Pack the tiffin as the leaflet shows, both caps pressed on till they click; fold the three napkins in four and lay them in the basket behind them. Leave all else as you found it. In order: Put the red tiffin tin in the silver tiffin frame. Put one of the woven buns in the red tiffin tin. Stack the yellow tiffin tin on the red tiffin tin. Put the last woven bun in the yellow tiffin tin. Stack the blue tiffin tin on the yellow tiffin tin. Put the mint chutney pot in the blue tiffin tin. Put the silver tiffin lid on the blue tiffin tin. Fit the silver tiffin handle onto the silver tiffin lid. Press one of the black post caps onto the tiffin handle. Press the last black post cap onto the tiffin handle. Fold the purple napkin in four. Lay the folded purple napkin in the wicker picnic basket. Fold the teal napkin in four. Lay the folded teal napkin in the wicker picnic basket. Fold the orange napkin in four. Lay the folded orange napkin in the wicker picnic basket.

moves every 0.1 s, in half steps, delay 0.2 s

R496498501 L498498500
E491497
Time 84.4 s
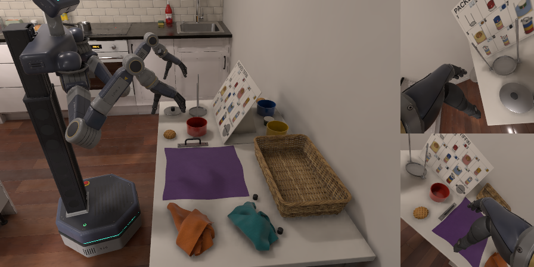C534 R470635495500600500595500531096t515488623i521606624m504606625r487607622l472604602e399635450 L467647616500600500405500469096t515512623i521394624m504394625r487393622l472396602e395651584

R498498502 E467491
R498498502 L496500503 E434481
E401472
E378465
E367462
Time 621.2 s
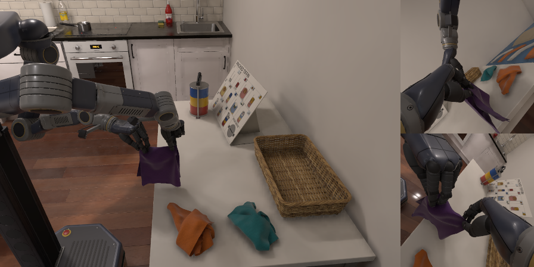C534 R478645445514599494491507599000t517543622i523558625m506557625r490543556l478541551e425558376 L453646443560577478428564527000t514461625i522450625m507449626r490457556l478458551e332648478

L498500500
hold
hold
hold
hold
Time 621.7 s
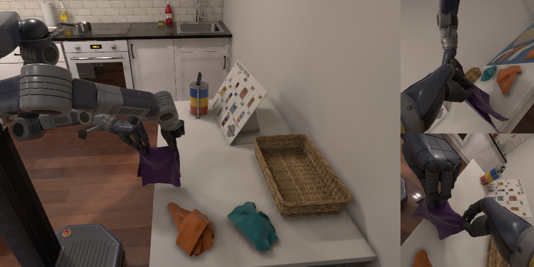C534 R478645445514599494491507599000t517543622i523558625m506557625r490543556l478541551e425559376 L453647443560577478428564527000t514461625i522450625m507449626r490457556l478458551e332648478

hold
hold
hold
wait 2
R498500504 L498502504
R497504506 L497504506
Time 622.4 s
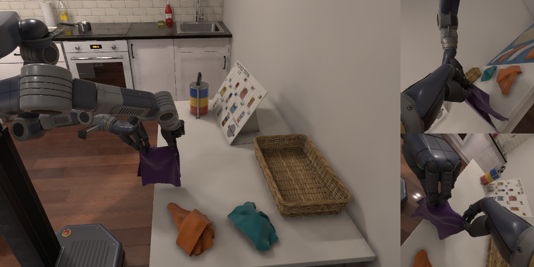C534 R478645445514599494491507599000t517543622i523558625m506557625r490543556l478541551e425559376 L453647443560577478428564527000t514461625i522450625m507449626r490457556l478458551e332648478

R499510510498500500500 L499510510
R501514516 L499516516
R500518520 L500520520
R500520522498502498500 L500520520
R500520522 L500520522
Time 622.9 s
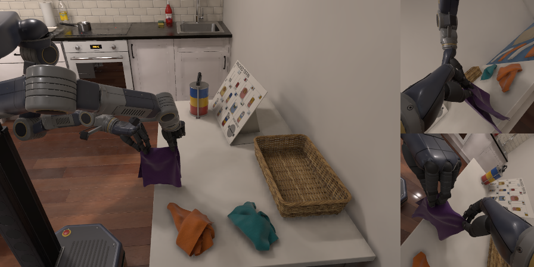C534 R479648448514599494491508599000t517543622i523558625m506557625r490543556l478541551e426560378 L453649446560577478428564527000t514461625i522450625m507449626r490457556l478458551e332649481

R498518522498500500500 L498520524498500500500
R498516526498500500500 L498518526496500500500
R498512528496500500500 L498514528496500498500
R497508530 L497510532496500498500
R495508532498500498500 L495506532494500497500
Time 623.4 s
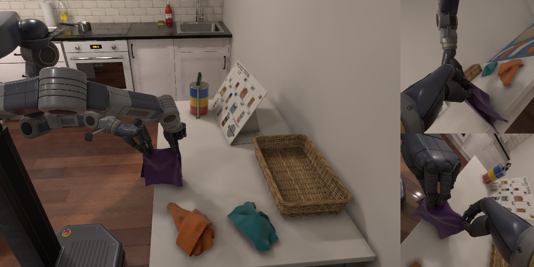C534 R479653454515599492492510599000t517543622i523558625m506557625r490543556l478541551e429563383 L454655452560576476428565525000t514461625i522450625m507449626r490457556l478458551e332652489

R495506530496500498500 L495506532494500497500
R497506530 L495506530494500497500
R497506530498500500500 L495508530494500497500
R495508530498500500500e506516523 L495508532496500498500
R495510530496500500500e506522521 L495510530494500497500
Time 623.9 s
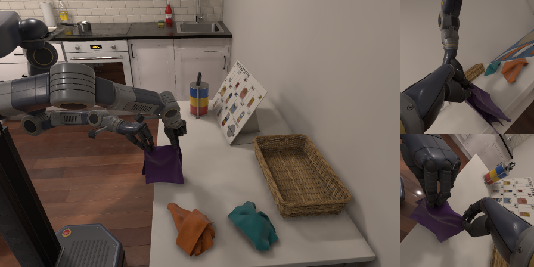C534 R479655462515598489492512599000t517543622i523558625m506557625r490543556l478541551e431564391 L454657460562573472430568522000t514461625i522450625m507450626r490457556l478458551e330653497

R496512528 L496512528494500497500
R496512526498500498500 L496516528494500497500
R494516526496500498500 L496518528494498497500
R496518524 L494520526494498497500
R496518524498500498500 L494520524492500495500
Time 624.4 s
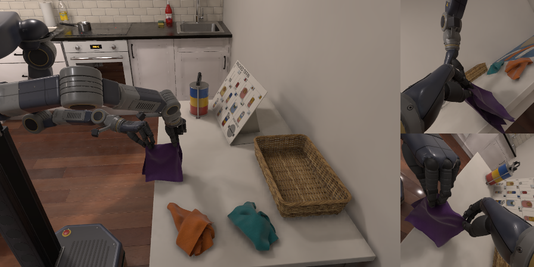C534 R478659469516598486492515599000t517543622i523558625m506557625r490543556l478541551e432568397 L453660467564570469432571518000t514461625i522451625m507450626r490457556l478458551e328653502

R496518522498500498500e505526516 L496520522492500495500
R496518522496500500500e504530518 L498520524494500495500
R494520522e502522524 L496520524494500495500
R496520522498500498500e500516526 L496520524492498495500
R496518524496498498500e498516528 L496520524492498495500
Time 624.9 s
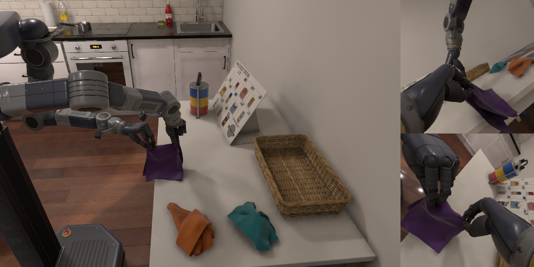C534 R478664476516597483492518598000t517543623i523558625m506557625r490543556l478541551e433573404 L453666474567565465434574513000t514461625i522451625m507450626r490457556l478458551e325652507

R494518524e500524526 L494518522494500495500
R496518522498500498500e502532520 L494518524494500495500
R496520520498500498500 L496520524492498495500
R496520520496500498500 L496520522492498495500
R496522520496500498500 L496522520492500495500
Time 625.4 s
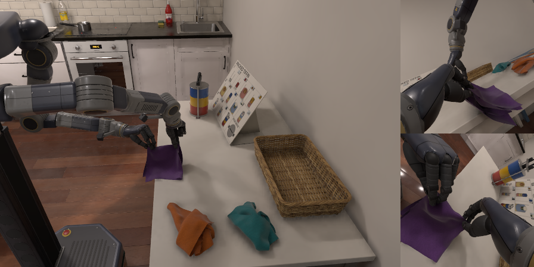C534 R477670482517597481492521597000t517543623i523558625m506557625r490543556l478541551e433578410 L452671481570560461437578508000t514461625i522451625m507450626r490457556l478458551e324652503

R496522520496500498500 L496522522492500495500
R494522520496500498500 L496522522490500497500
R496522518496500498500 L496522520490500497500
R496522518496500500500 L496522520492498495500
R496522520496500500500 L496522520492498495500
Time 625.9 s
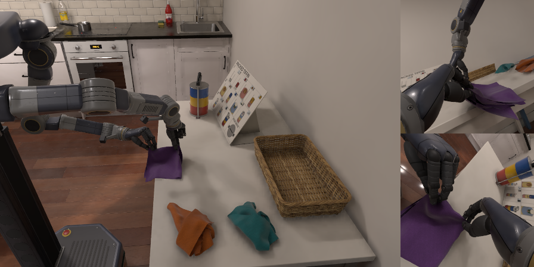C534 R477676488519596477492525597000t517543623i523558625m506557625r490543556l478541551e432583418 L451677486572554457440580501000t514461625i522451625m507450626r490457556l478458551e326652501

R494522520496500498500e490534527 L496520520492500495500
R495518516496500498500 L496518518492500495500
R497516512496500498500 L497516516494498497500
R497512510 L497512510496498498500
R497506506 L497508506
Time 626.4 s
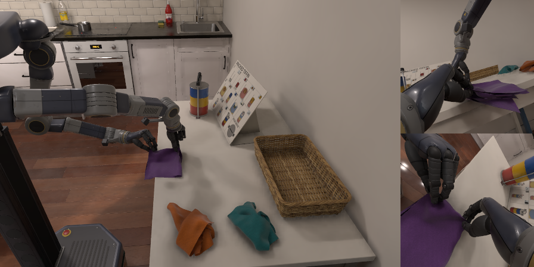C534 R476682492519594473493529596000t517543623i523558625m506557625r490543556l478541551e430591426 L451683492575548454444582494000t514461625i522451625m507450626r490457556l478458551e329653500

hold
hold
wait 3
R498498496 L498498496
hold
hold
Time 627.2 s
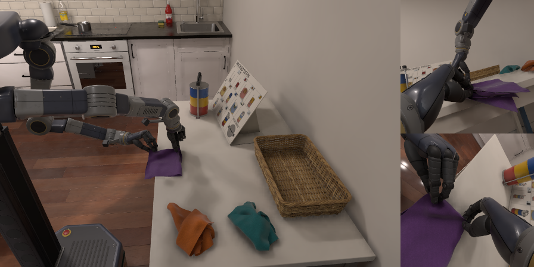C534 R476684494520594473493529595000t517543623i523558625m506557625r490543556l478541551e428593429 L451684493575547454444583493000t514461625i522451625m507450626r490457556l478458551e331654500

hold
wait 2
R498498498 L500498498496500500500
R498496498 L500496498492500499500
R498494496 L498494496488500499500
R499492494 L498492496484500497500
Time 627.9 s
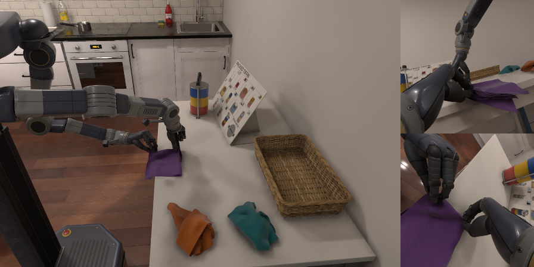C534 R476684493520594473493529595000t517543623i523558625m506557625r490543556l478541551e428593429 L451684493575546453444583492000t514461625i522451625m507450626r490457556l478458551e331654500

R497492494 L498490496478500496500
R496492496498498498500 L498488496474500498500
R498490496 L499490494474500498500
R498490496 L499490494476500498500
R497490494 L501490494476500498500
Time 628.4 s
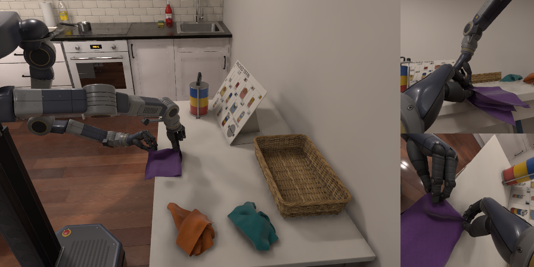C534 R476683493521594472492530595000t517543623i523558625m506557625r490543556l478541551e429591427 L451682492576536446446581477000t514461625i522451625m507450626r490457556l478458551e332654500

R497490494 L501488494474500498500
R499490494502498498500 L499488494474500498500
R499492494 L499490494474500496500
R499490494 L499490494474500496500
R499490494 L498490496474500498500
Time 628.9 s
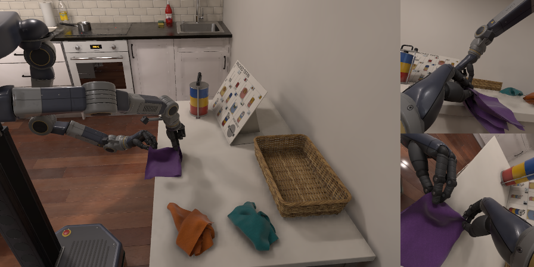C534 R476680492522594473492529595000t517543623i523558625m506557625r490543556l478541551e430589425 L451679490577521439447574459000t514461625i522451625m507450626r490457556l478458551e333654501

R498492496498500498500 L498494498474500498500
R496494498498498496500 L498498498476500498500
R496496504499498494500 L498500502476500498500
R499498506499500494500 L498502502474500498500
R497502508498498496500 L500502502474500498500
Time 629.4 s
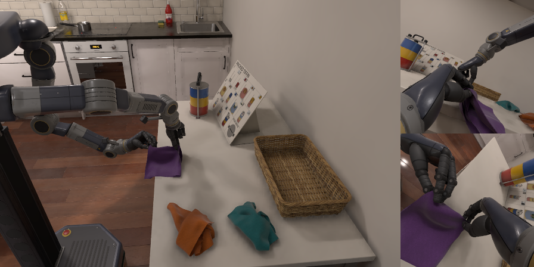C534 R476678491524593473491530595000t517543623i523558625m506557625r490543556l478541551e431586424 L451676489577503436449563442000t514461625i522451625m507450626r490457556l478458551e335655502

R498504504 L500502502474500498500
R498506504498500498500e496516504 L498502500474500498500
R498506504e496516502 L498502500474500498500
R496504504500500498500e498512502 L498502502474500498500
R498504504498498498500 L498502502476500498500
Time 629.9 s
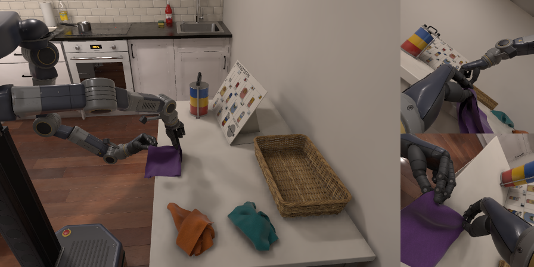C534 R477679493527592471492532594000t517543623i523558625m506557625r490543556l478541551e430587426 L451677490577486438450548428000t514461625i522451625m507450626r490457556l478458551e339655498

R497506506498498498500 L498504504480500498500
R497506506 L497506508486500497500
R498504504500500496500 L497510512
R498506504 L497514514498500500500
R498506504498500498500 L497514512
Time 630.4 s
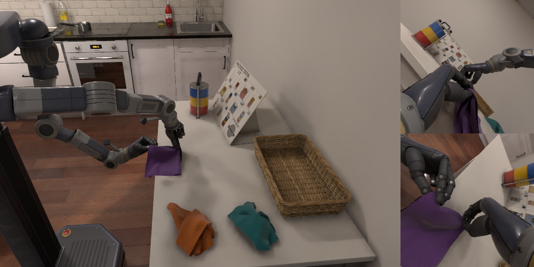C534 R477681494529591471491533594000t517543623i523558625m506557625r490543556l478541551e429590428 L452678491577472442451534419000t514461625i522451625m507450626r490457556l478458551e343655494

R495504506 L497514512e512502501
R498504504500498498500 L495514514e514502497
R496506504500498498500 L497514514e516500497
R496504504498500498500 L497512512e516500497
R498504504 L495508508e514500497
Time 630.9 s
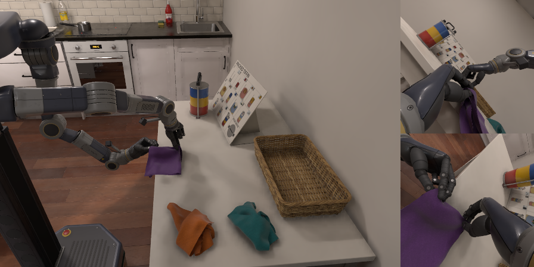C534 R477683496531590470492534594000t517543623i523558625m506557625r490543556l478541551e428591430 L451682495577472442451533419000t514461625i522451625m507450626r490457556l478458551e347656495

R498502502500500498500 L496504504e509498493
R498500500 L496502502500500502500e507498491
Le505498492
hold
hold
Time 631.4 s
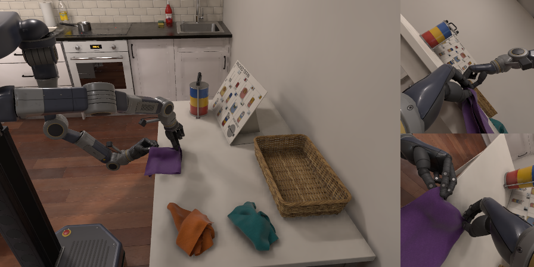C534 R477684497532590470492535593000t517543623i523558625m506557625r490543556l478541551e428592431 L451685498577472442451532419000t514461625i522451625m507450626r490457556l478458551e350655494

hold
hold
hold
hold
hold
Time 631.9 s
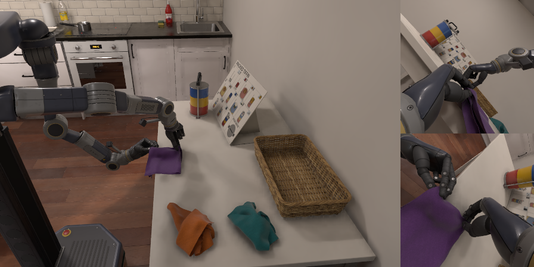C534 R477684497532590470492535594000t517543623i523558625m506557625r490543556l478541551e427592431 L451685498577472442451532419000t514461625i522451625m507450626r490457556l478458551e350655493

hold
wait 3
L496496500t503476491
Lt502483494i499506497m499506496r500501502l501501502e503500490
Lt501493497i501499499m499499498r500502506l500501503
L498496500500500498500t501504499i501491500m500491500l501502507
